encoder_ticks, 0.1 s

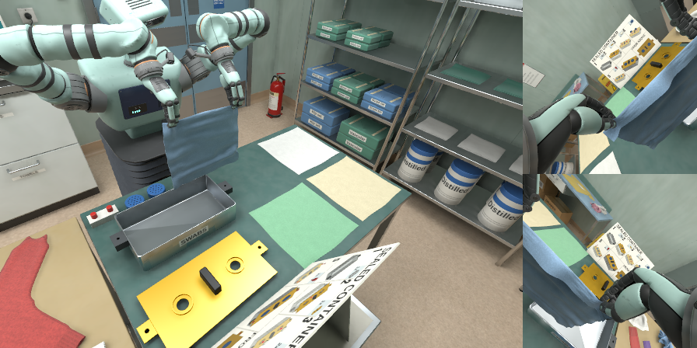R joints 141 60 -92 104 -114 94 -134, 512 -75 1144, 1 0 -100, 100 0 1, 0, tips 12 34 103, 17 43 105, 3 43 104. L joints 139 68 -89 111 123 -97 102, 498 119 1142, 1 1 -100, -100 -1 -1, 0, tips 14 -49 101, 18 -59 105, 4 -58 104. Torso joints 171. Base. Camera 1123 -320 1517, -56 52 -65, 64 76 6
3652,2730,1004,3235,753,3117,523,0,12,34,103,17,43,105,3,43,104,3628,2826,1035,3309,3446,945,3209,0,14,-49,101,18,-59,105,4,-58,104,171,0,0,2048

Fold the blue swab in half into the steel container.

3648,2789,996,3253,757,3113,482,0,15,45,98,17,34,101,4,40,102,3639,2759,1032,3274,3447,946,3243,0,15,-60,95,17,-45,101,4,-57,104,171,0,0,2048
